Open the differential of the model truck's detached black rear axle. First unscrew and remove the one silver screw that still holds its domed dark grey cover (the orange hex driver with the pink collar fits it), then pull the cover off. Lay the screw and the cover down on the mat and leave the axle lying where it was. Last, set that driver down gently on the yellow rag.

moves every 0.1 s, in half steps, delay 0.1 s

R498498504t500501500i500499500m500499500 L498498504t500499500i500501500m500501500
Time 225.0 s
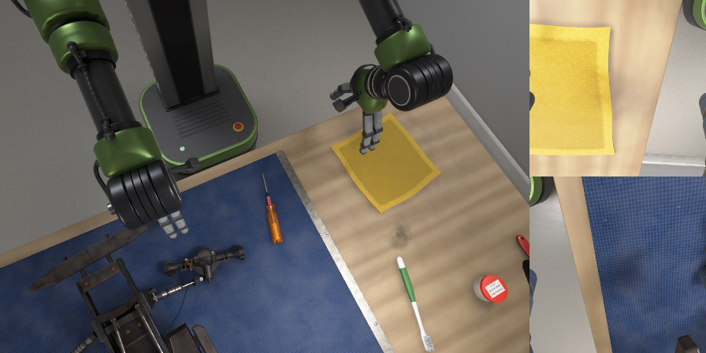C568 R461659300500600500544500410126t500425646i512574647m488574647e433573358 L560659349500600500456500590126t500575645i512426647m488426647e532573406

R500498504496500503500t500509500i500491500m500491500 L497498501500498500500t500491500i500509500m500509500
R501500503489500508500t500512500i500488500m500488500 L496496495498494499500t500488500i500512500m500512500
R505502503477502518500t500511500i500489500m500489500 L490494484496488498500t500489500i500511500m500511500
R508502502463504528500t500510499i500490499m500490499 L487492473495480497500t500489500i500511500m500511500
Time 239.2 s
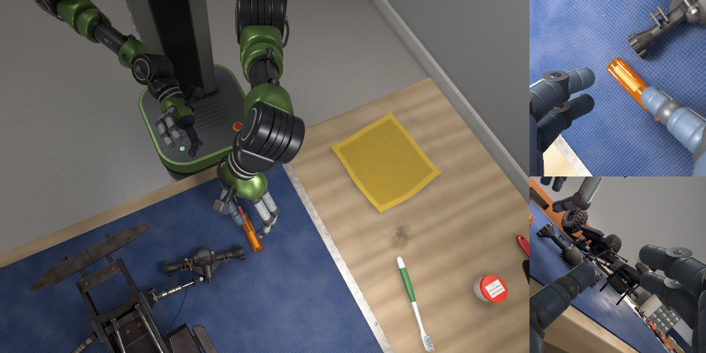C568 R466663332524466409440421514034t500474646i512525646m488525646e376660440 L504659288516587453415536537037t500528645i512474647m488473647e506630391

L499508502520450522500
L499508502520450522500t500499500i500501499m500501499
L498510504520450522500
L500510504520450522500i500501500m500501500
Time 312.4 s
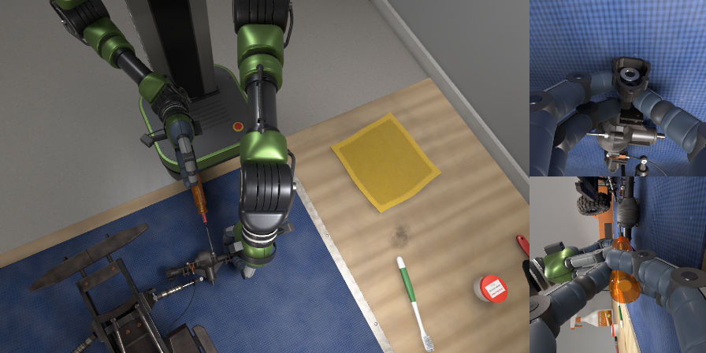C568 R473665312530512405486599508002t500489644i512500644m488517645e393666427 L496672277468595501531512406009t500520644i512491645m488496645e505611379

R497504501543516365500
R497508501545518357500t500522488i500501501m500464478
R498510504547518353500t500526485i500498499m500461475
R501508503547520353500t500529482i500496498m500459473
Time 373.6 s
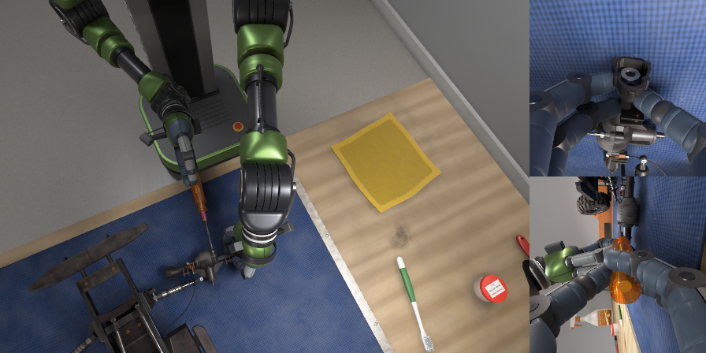C568 R473665313530512405486599508001t500490644i512499643m488517645e393666428 L496672277468595501531512406009t500520644i512491644m488496645e505611379

Rt500517492i500506502m500466481
Lt500466482i500533478m500520489
R499498502505502482500i500505502
R498500504518508439500
R496500503530512398500
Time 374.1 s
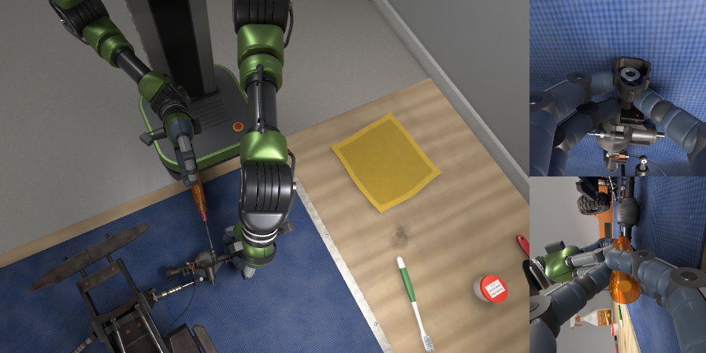C568 R473665313530512405488599508002t500489644i512500644m488517645e393666428 L496672277468595501531512406009t500520644i512491645m488496645e505611379

R496504503540516370500
R497508501546518359500t500522488i500501500m500464478
R499510502547518358500t500525486i500498500m500461476
R501510503548518356500t500528483i500496498m500459474
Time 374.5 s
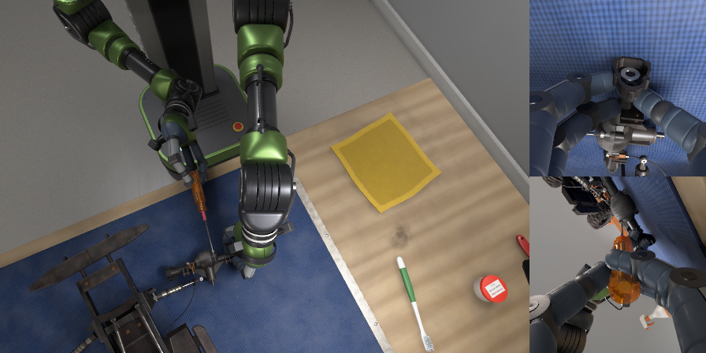C568 R472665313531511406550583526002t500489644i512500643m488517645e396667423 L496672277468595501531512406009t500520644i512491645m488496645e505611379

R501508503546520355500m500459473
R503506504546520355500
R504506505548518356500
R506504505548516356500
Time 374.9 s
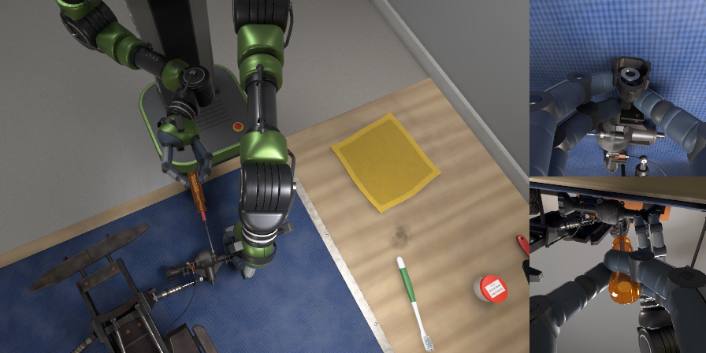C568 R472666313530510405594511531001t500490644i512499643m488517645e400667419 L496672277468595501531512406009t500520644i512491645m488496645e505611379

R506502505546516355500
R506502505546516355500
R507500504546516355500
R507498504546516355500i500498499
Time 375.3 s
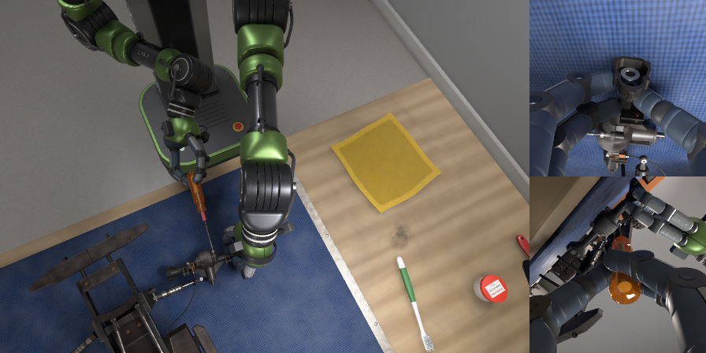C568 R473667313530510405571431515001t500490644i512499643m488517645e401667419 L496672277468595501531512406009t500520644i512491645m488496645e505611379

R509496505546516355500
R506494505546516355500
R504492505546516355500
R503492504545516352500
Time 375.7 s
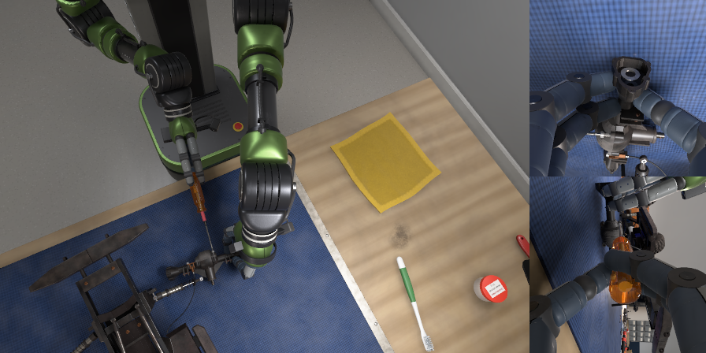C568 R474667313529510405497401488001t500490644i512499643m488517645e398667423 L496672277468595501531512406009t500520644i512491645m488496645e505611379

R503492504545516352500
R501492503543516356500
R499492502541514366500
R497492501538514375500
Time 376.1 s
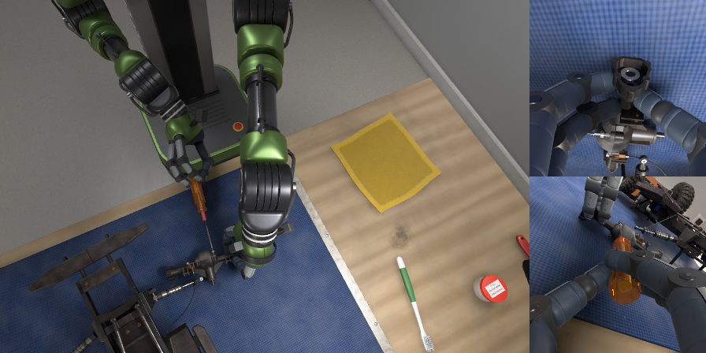C568 R475666314529511405431433471001t500490644i512499643m488517645e395666429 L496672277468595501531512406009t500520644i512491645m488496645e505611379

R496492500530512394500
R496494500526512412500
R496496500520510427500
R497498501519508433500t500525486i500501501m500462476
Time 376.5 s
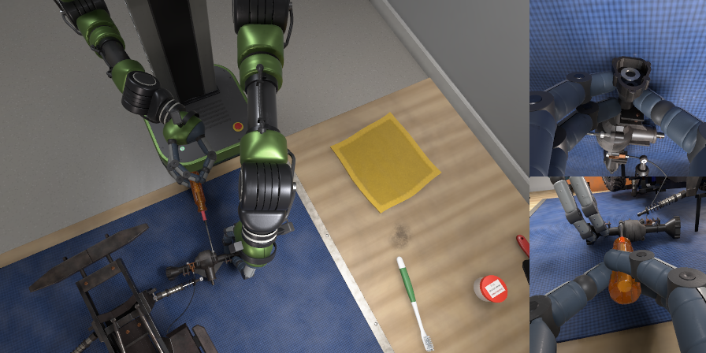C568 R475665314530512405405499470001t500490644i512499643m488517645e393665433 L496672277468595501531512406009t500520644i512491645m488496645e505611379

R497498501517506441500t500519491i500506503m500465480
R498498499512504459500t500518491m500466481
R501498498504502484500i500505502
R503498499493498517500
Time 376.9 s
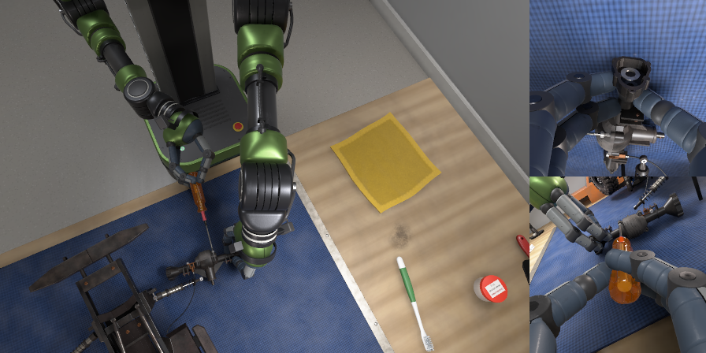C568 R474665313530512405410536476002t500489644i512500644m488517645e392665433 L496672277468595501531512406009t500520644i512491645m488496645e505611379

R504498500485496542500
R504500500482494556500
R502502501480492569500t500520490i500503501m500465479
R502502501475490584500t500524487i500499499m500463477
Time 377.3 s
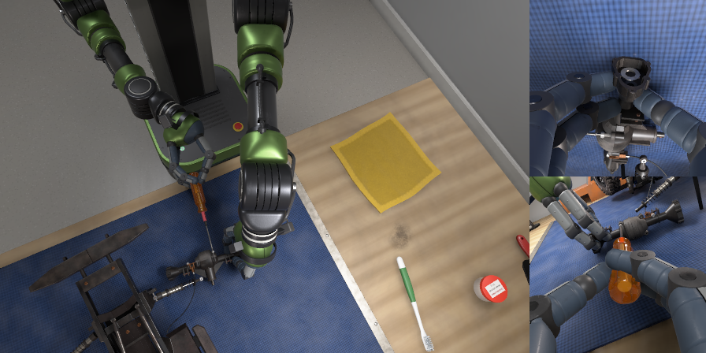C568 R474665313529511405407527474002t500489644i512500644m488517645e393665433 L496672277468595501531512406009t500520644i512491645m488496645e505611379

R500504500472490598500t500527484i500496498m500461475
R498504499467488611500t500528483i500495498m500460474
R498504499462488620500i500496498
R496504500462486625500i500497498
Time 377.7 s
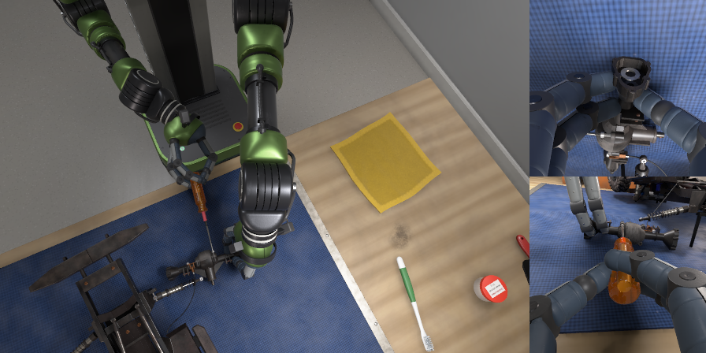C568 R475666313530511405410470468001t500490644i512499643m488517645e394666431 L496672277468595501531512406009t500520644i512491645m488496645e505611379

R496504500461486626500
R496502500460486628500
R496502500460486628500
R496502500460486628500
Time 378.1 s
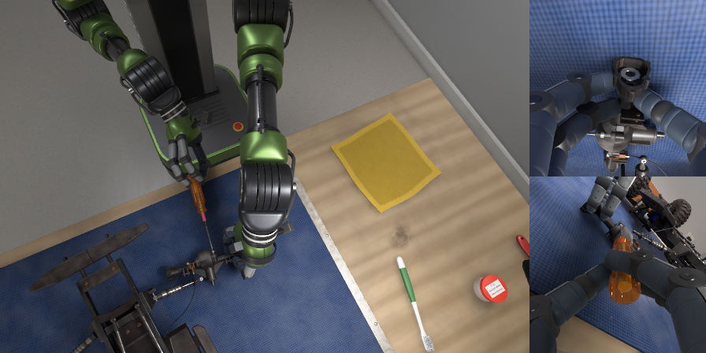C568 R474667313530511405455414476001t500490644i512499643m488517645e396666426 L496672277468595501531512406009t500520644i512491645m488496645e505611379

R497502501464486621500
R499500502474490588500
R500498504
R502498505494498520500
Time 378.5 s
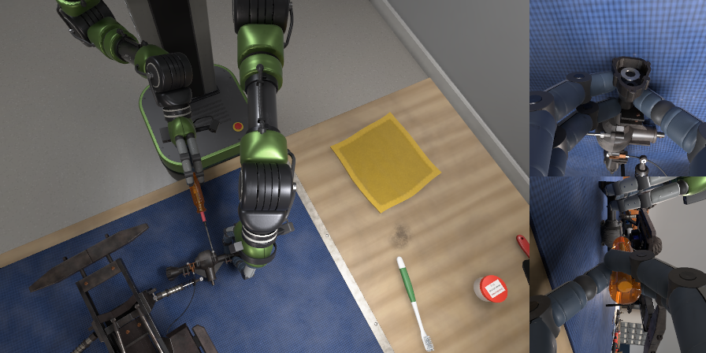C568 R473667313530511405519402495001t500490644i512499643m488517645e399667421 L496672277468595501531512406009t500520644i512491645m488496645e505611379

Rt500526485i500499500m500461475
Rt500521489i500505502m500464478
Rt500518491i500506503m500466481
hold
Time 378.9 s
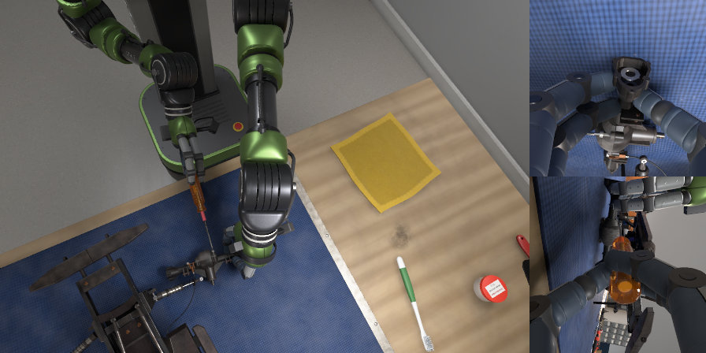C568 R473667313530511405528404497002t500490644i512499643m488517645e399667421 L496672277468595501531512406009t500520644i512491645m488496645e505611379

hold
Li500533477m500521488
hold
R500498504
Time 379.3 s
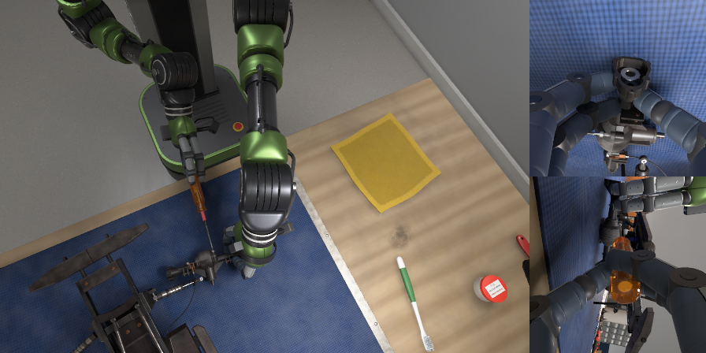C568 R474667313530511405528404497002t500489644i512500644m488517645e399667421 L496672277468595501531512406009t500520644i512491645m488496645e505611379

R499498506
hold
R499498506
R499498506
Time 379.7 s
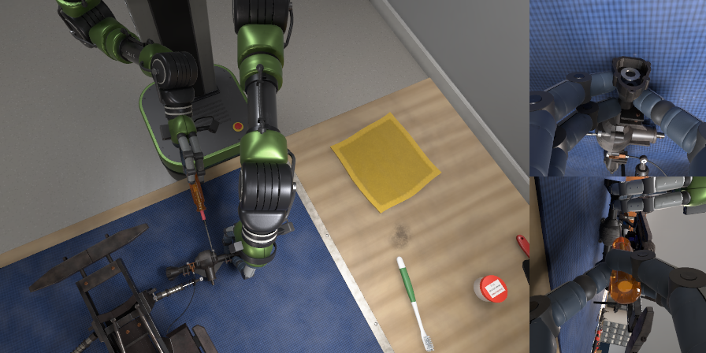C568 R473667314530511405528404497002t500489644i512500644m488517645e399667421 L496672277468595501531512406009t500520644i512491645m488496645e505611379

R499498506
R499498506
R499498506
R498498508
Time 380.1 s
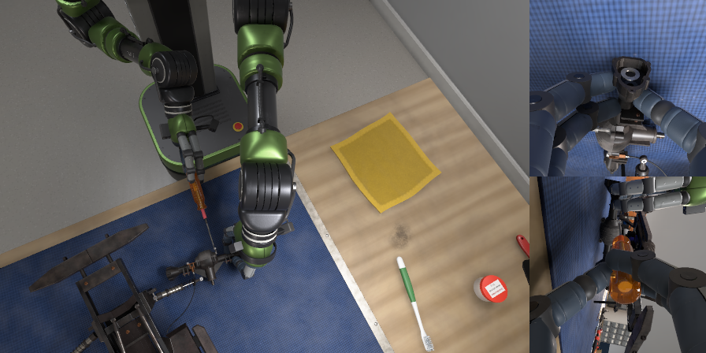C568 R473667315530511405528404497002t500489644i512500644m488517645e399667421 L496672277468595501531512406009t500520644i512491645m488496645e505611379

R497496510
R497496510
R497498510
hold
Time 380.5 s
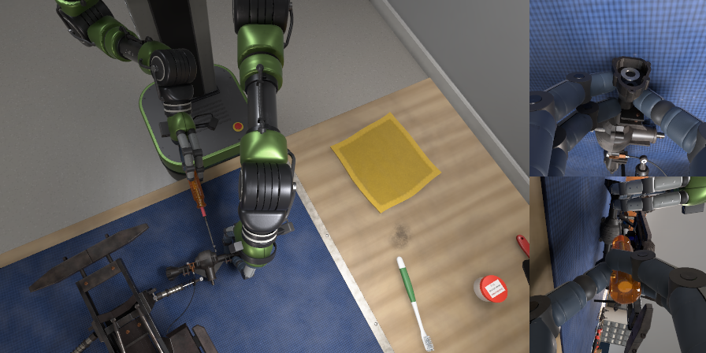C568 R473667316530511405528404497002t500489644i512500644m488517645e398667422 L496672277468595501531512406009t500520644i512491645m488496645e505611379

hold
R501498503
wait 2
R499498506
R496496512
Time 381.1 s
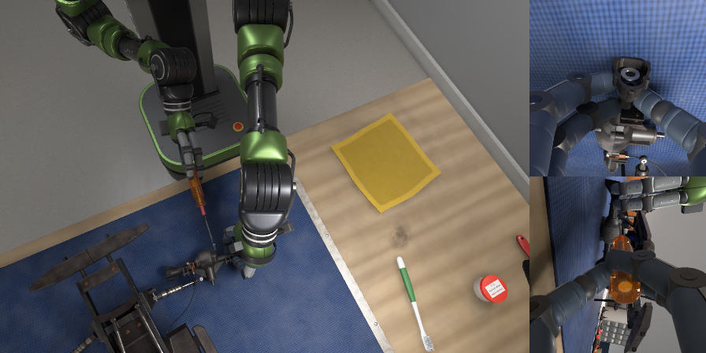C568 R473667316530511405528404497002t500489644i512500644m488517645e397667422 L496672277468595501531512406009t500520644i512491645m488496645e505611379

R494494520500498500500
R492492528502496501500
R490490537
R489488544502496501500
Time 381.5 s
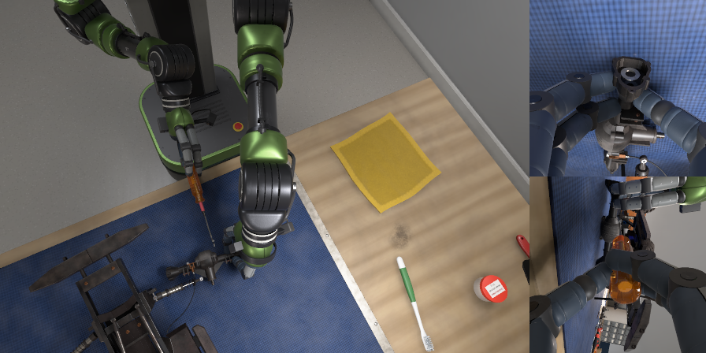C568 R472666318530511405528404497002t500489644i512500644m488517645e396667424 L496672277468595501531512406009t500520644i512491645m488496645e505611379

R489488546504496502500
R492486545504494502500
R500486543505490503500
R509488539505486503500
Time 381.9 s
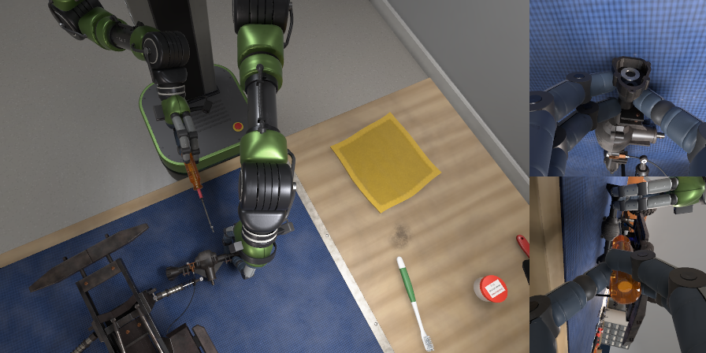C568 R470664326533514407529404496002t500489644i512500644m488517645e391666427 L496672277468595501531512406009t500520644i512491645m488496645e505611379

R521488529507484504500
R532490521507480504500
R539490511507480504500
R545492505507480504500
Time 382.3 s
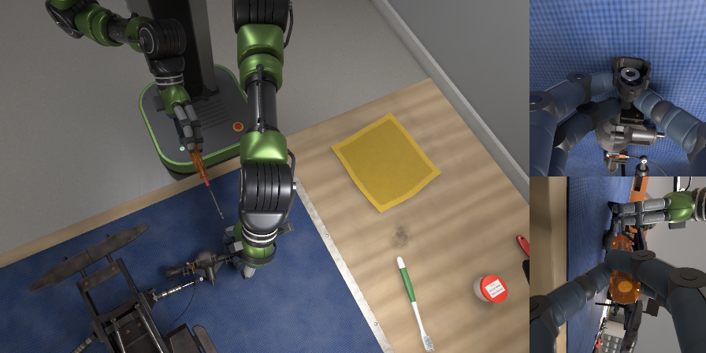C568 R472663331539517410531405495002t500489644i512500644m488517645e390666427 L496672277468595501531512406009t500520644i512491645m488496645e505611379

R545494496507482504500
R546494490507484504500
R544496485504486505500
R542496479504486505500
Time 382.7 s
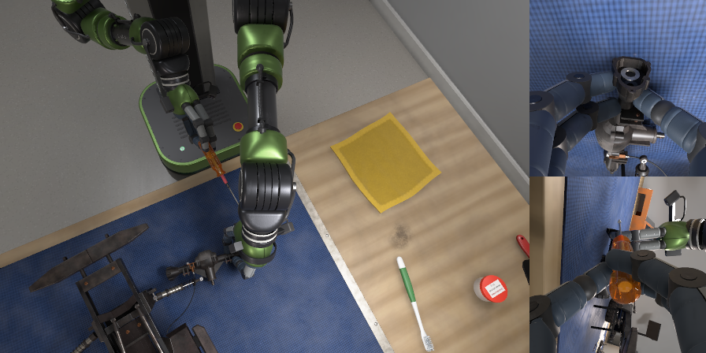C568 R480662331549522416534406495002t500489644i512500644m488517645e395667424 L496672277468595501531512406009t500520644i512491645m488496645e505611379

R542498476504488505500
R541498474505488503500
R539498473505488503500
R536500469505488503500
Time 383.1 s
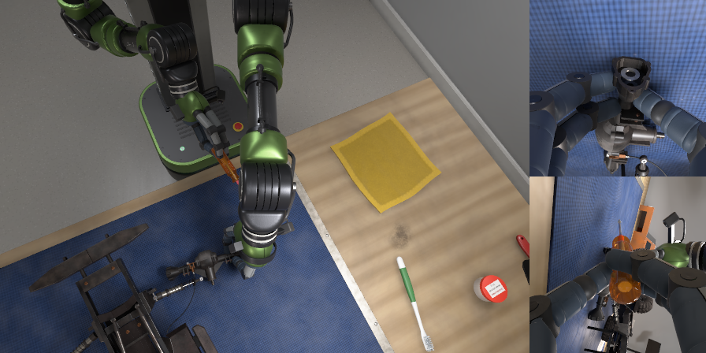C568 R486662327554525420536407495002t500489644i512500644m488517645e402667419 L496672277468595501531512406009t500520644i512491645m488496645e505611379

R531500466503490504500
R530502464503490504500
R527502462503492504500
R527502462504492502500
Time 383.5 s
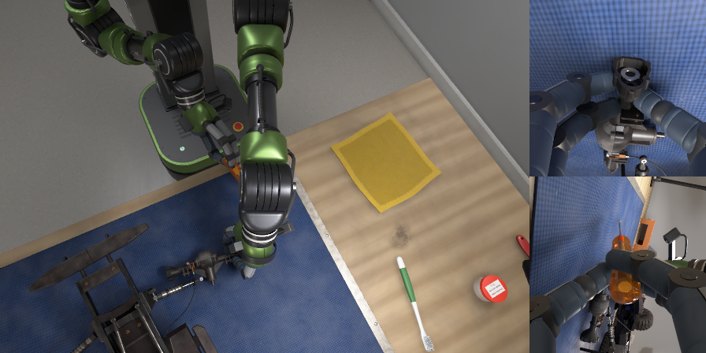C568 R493662321559529424538408495002t500489644i512500644m488517645e408667414 L496672277468595501531512406009t500520644i512491645m488496645e505611379

R525504465504492502500
R521504468502494501500
R520506474502494501500
R515508481
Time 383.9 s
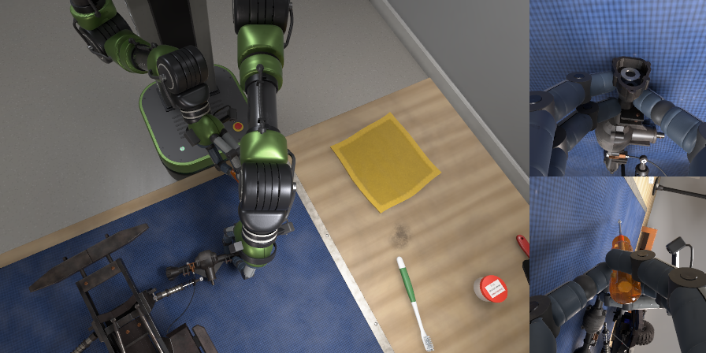C568 R497663315562531428540408495002t500489644i512500644m488517645e413666408 L496672277468595501531512406009t500520644i512491645m488496645e505611379

R511506488
hold
hold
hold
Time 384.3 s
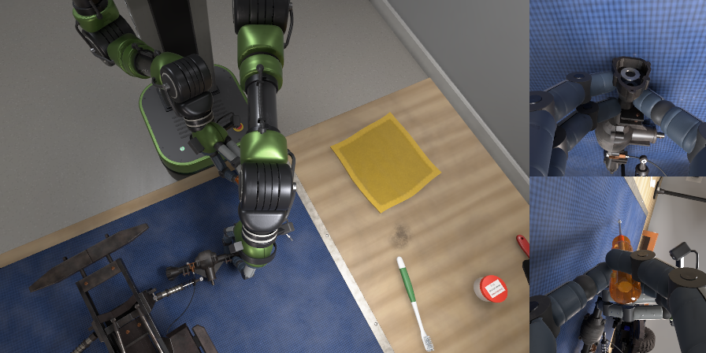C568 R500664312563532429540409495002t500489644i512500644m488517645e415666406 L496672277468595501531512406009t500520644i512491645m488496645e505611379

hold
R502500501
R502502501
R501506503
R499508502
R499508502
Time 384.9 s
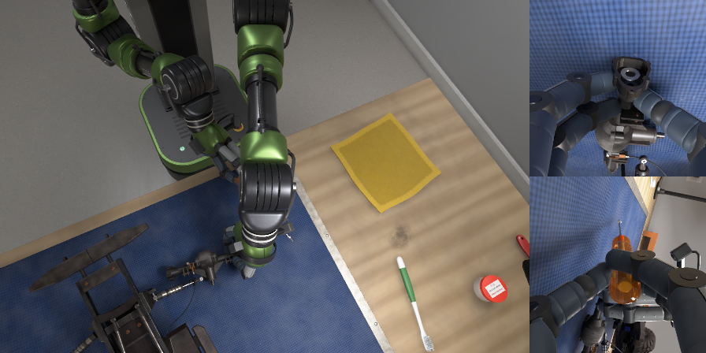C568 R500665312563531429540408495002t500489644i512500644m488517645e415666406 L496672277468595501531512406009t500520644i512491645m488496645e505611379

R499508502
hold
R500504504
R497502505
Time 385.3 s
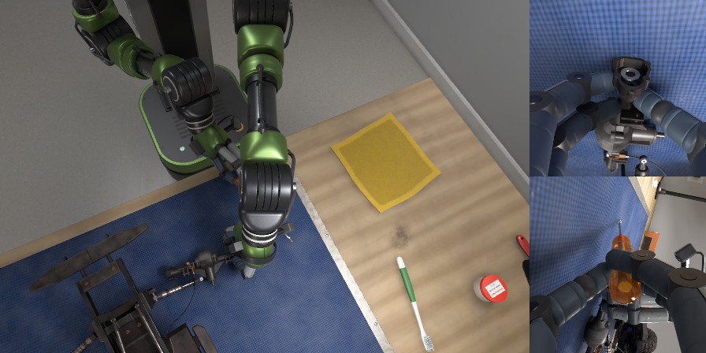C568 R500666312563531429540408495002t500489644i512500644m488517645e415666407 L496672277468595501531512406009t500520644i512491645m488496645e505611379

R496500507
R494498508
R493498510
R492496512
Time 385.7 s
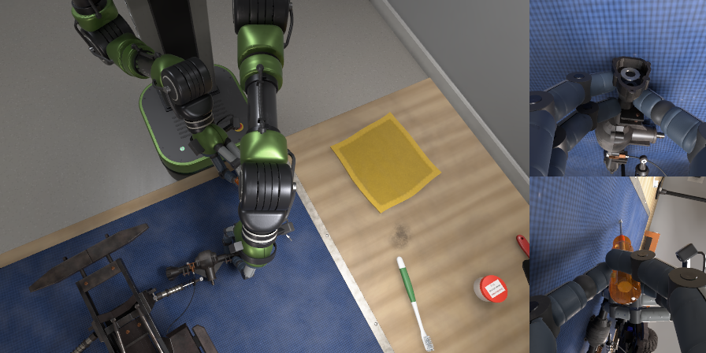C568 R499667313563531429540408495002t500489644i512500644m488517645e414666407 L496672277468595501531512406009t500520644i512491645m488496645e505611379

R492494512
R492492512
R493494510
hold
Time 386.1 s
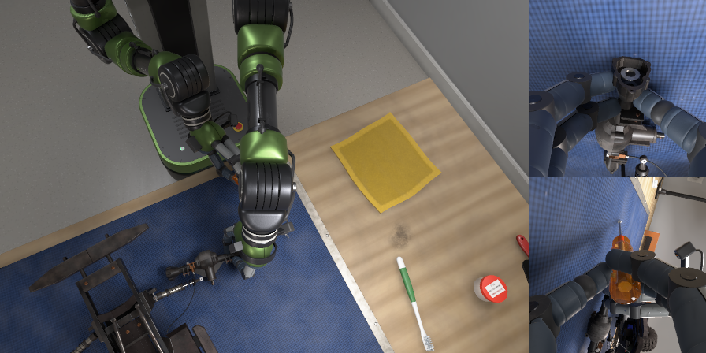C568 R498666314563531429540408495002t500489644i512500644m488517645e413666409 L496672277468595501531512406009t500520644i512491645m488496645e505611379

hold
hold
hold
R503498499
R504498497
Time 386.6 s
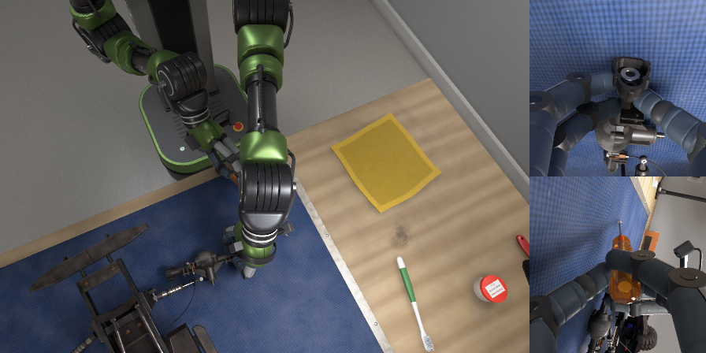C568 R497666315563532429540409495002t500489644i512500644m488517645e412667409 L496672277468595501531512406009t500520644i512491645m488496645e505611379

R507498495
R508500493
R508502493
R507502495
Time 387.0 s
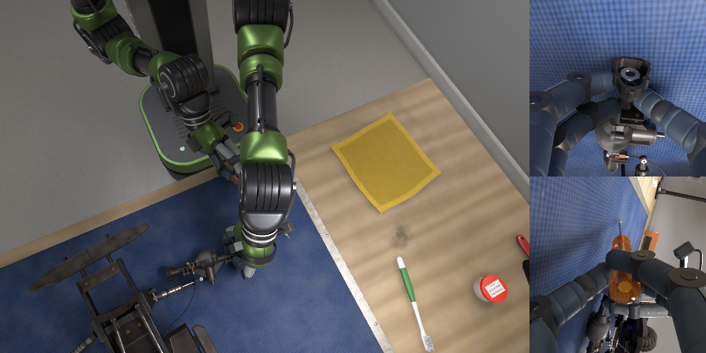C568 R498666314563531429540408495002t500489644i512500644m488517645e413666408 L496672277468595501531512406009t500520644i512491645m488496645e505611379

R505504496
R504504497
R503504499
R502504501
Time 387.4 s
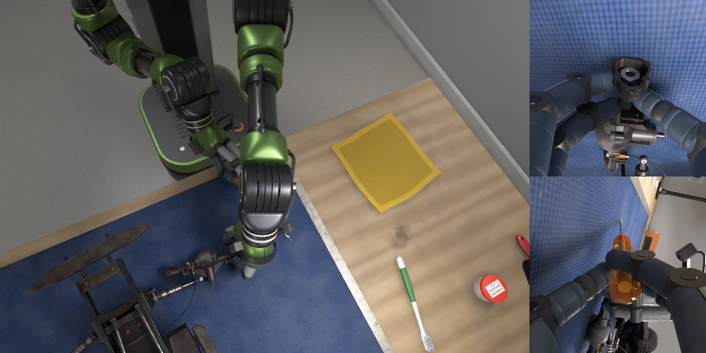C568 R499667313563531429540408495002t500489644i512500644m488517645e414666407 L496672277468595501531512406009t500520644i512491645m488496645e505611379

hold
hold
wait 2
R499498502501500503500
hold
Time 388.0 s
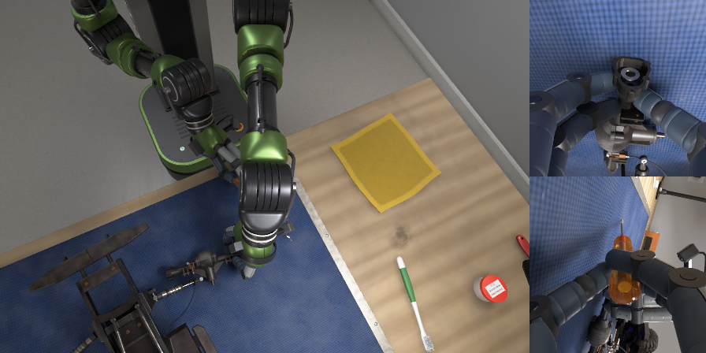C568 R499667313563531429540408495002t500489644i512500644m488517645e414666407 L496672277468595501531512406009t500520644i512491645m488496645e505611379

R501498503503500504500
hold
R501498503504500505500
hold
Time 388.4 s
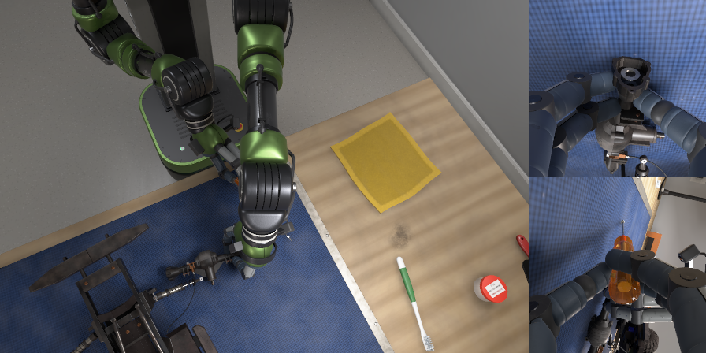C568 R499667313562533429541409494002t500489644i512500644m488517645e414666407 L496672277468595501531512406009t500520644i512491645m488496645e505611379

hold
hold
R500500500502500501500
hold
hold
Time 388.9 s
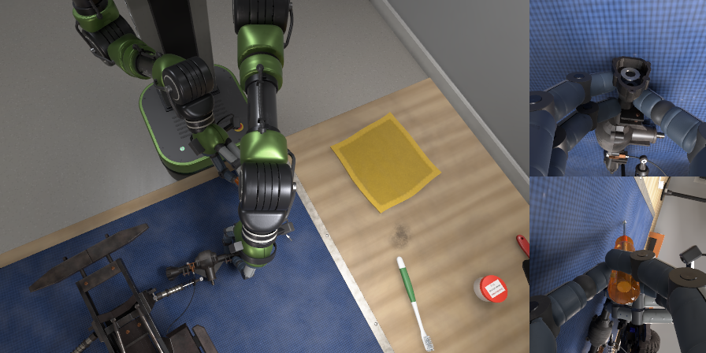C568 R499667313562534430542410493002t500489644i512500644m488517645e415666406 L496672277468595501531512406009t500520644i512491645m488496645e505611379

hold
R501500503
R500500504
R497500505
R496498507
R495498506
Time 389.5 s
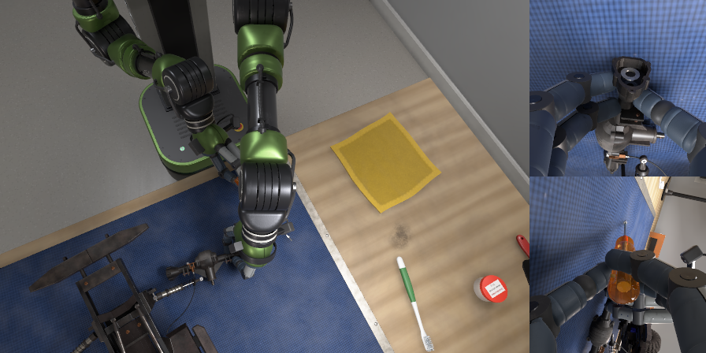C568 R499667313562535430542410493002t500489644i512500644m488517645e415666406 L496672277468595501531512406009t500520644i512491645m488496645e505611379

R495498506
R495500506
R496500507
R496498507
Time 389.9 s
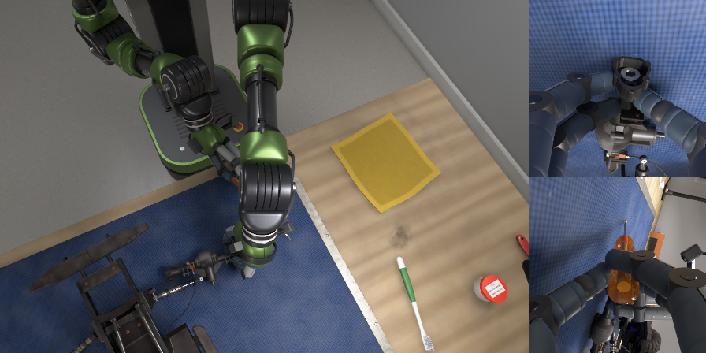C568 R498667314562535430542410493002t500489644i512500644m488517645e414666407 L496672277468595501531512406009t500520644i512491645m488496645e505611379

R497498505
hold
hold
hold
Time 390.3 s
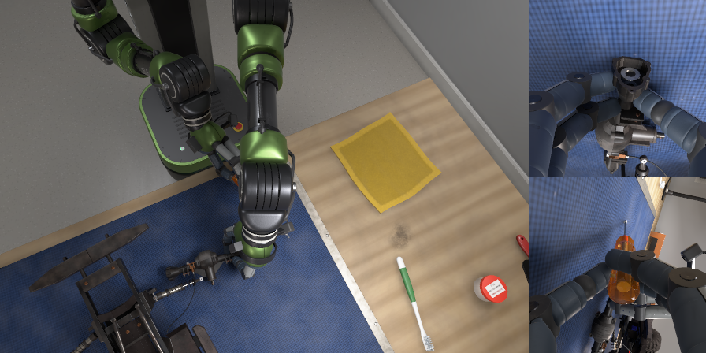C568 R498667314562535430542410493002t500489644i512500644m488517645e414666408 L496672277468595501531512406009t500520644i512491645m488496645e505611379

Lt500482493i500518490m500511494
Lt500501500i500501500m500501500
Lt500501500i500499500m500499500
Lt500503500i500498500m500498500
Lt500503500i500497500m500497500
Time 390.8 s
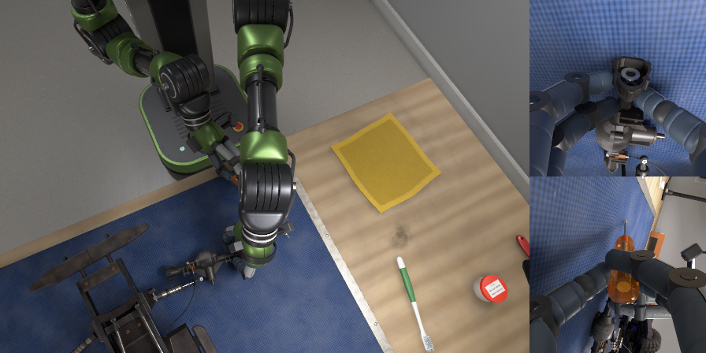C568 R498667314562535430542410493002t500489644i512500644m488517645e414666408 L496672277468595501531512406013t500522644i512489645m488494646e505611379

Lt500508500i500488500m500488500
Lt500510501i500484501m500478500
Lt500507501i500488501m500481500
Lt500501501m500489500
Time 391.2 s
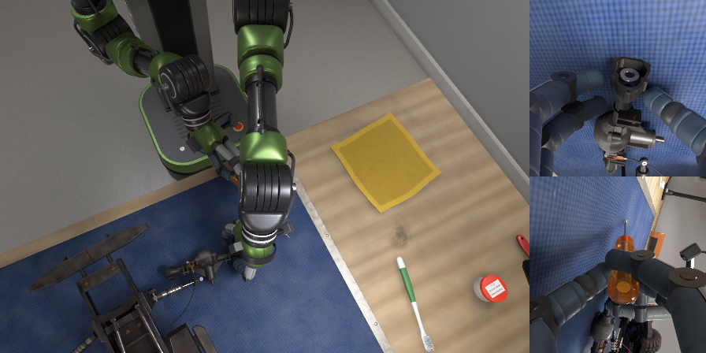C568 R498667314562535430542410493002t500489644i512500644m488517645e414666408 L496673277468595502531512406034t500530644i512478646m488481646e505611379

Lt500496501
Lm500500501
hold
hold
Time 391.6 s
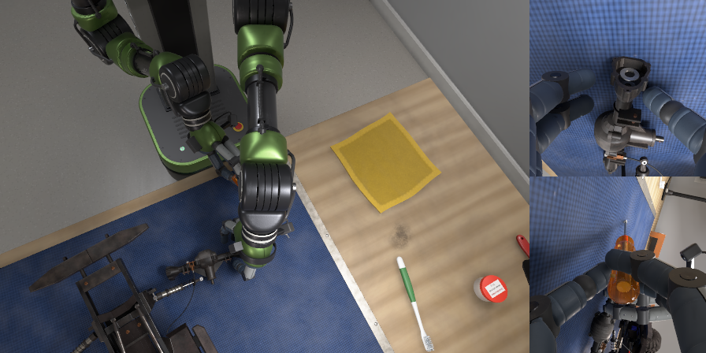C568 R498667314562535430542410493002t500489644i512500644m488517645e414666408 L496673277468595501531512406037t500528646i512474646m488474647e505611379

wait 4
L501496503
L501490503
L504478505
L509466505
L516454504
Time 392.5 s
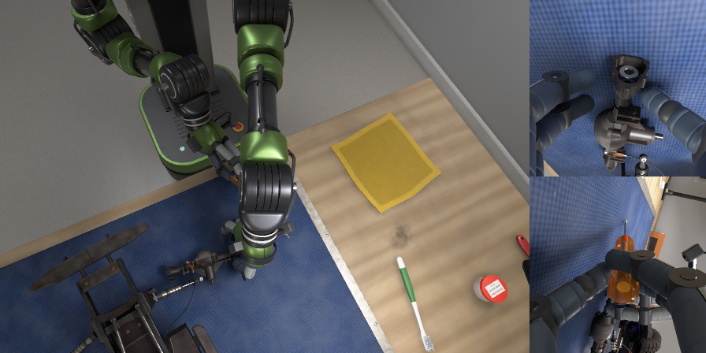C568 R498667314562535430542410493002t500489644i512500644m488517645e414666408 L496672277468595501531512406036t500528646i512474646m488474647e505611379

L529450504496496498500
L546452506494492495500
L567466510490486493500
L583480509488482489500
